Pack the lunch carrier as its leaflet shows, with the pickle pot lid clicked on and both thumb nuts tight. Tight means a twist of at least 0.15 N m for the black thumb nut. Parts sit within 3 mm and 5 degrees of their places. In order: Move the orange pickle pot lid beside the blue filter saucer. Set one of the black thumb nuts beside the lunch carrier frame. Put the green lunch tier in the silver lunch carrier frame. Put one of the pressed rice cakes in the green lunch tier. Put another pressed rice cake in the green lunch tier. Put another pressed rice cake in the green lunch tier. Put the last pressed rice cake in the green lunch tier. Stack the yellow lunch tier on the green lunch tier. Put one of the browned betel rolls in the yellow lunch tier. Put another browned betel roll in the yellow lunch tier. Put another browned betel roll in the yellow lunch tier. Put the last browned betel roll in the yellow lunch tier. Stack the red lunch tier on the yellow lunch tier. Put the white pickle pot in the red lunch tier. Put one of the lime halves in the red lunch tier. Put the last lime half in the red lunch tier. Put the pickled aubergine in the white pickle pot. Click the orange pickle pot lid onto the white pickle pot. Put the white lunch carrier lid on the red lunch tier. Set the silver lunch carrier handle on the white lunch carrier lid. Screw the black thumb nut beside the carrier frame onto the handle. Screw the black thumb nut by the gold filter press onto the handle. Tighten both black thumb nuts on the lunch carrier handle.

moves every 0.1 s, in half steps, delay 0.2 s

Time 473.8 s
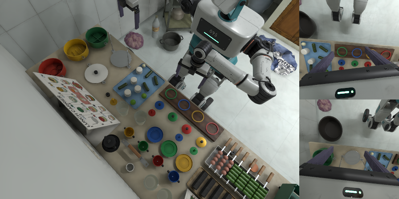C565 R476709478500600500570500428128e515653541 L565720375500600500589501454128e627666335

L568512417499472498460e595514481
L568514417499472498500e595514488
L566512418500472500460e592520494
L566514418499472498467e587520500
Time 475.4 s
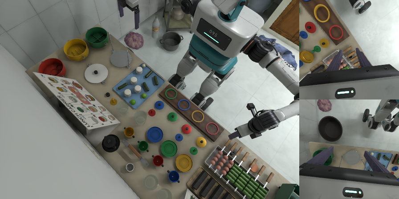C565 R476709478500600500570500428128e515653541 L624732302500600501593500538056e688681338

L565518417497472499500
L566520418499472498500
L564520419499474498500e487494494
L560522420497474499500
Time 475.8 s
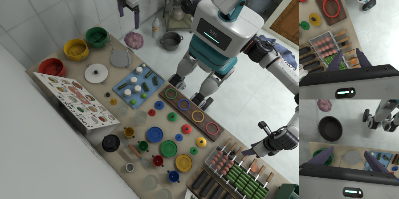C565 R476709478500600500570500428128e515653541 L639736284500600501582499557056e688682338

L554524426497474499500
L537534451497482499500
L515536476497492499500
L503522491
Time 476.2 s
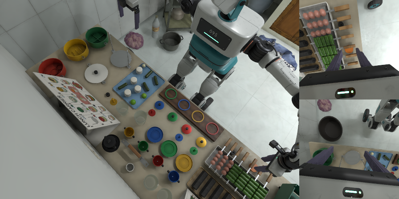C565 R476709478500600500570500428128e515653541 L650742269500600501571499571056e683682336

hold
hold
hold
hold
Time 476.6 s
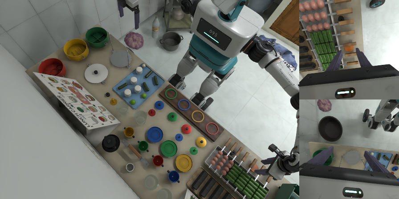C565 R476709478500600500570500428128e515653541 L651745268500600500570500571056e683682336

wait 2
L500522500
L500544500
L500552500
L498550501
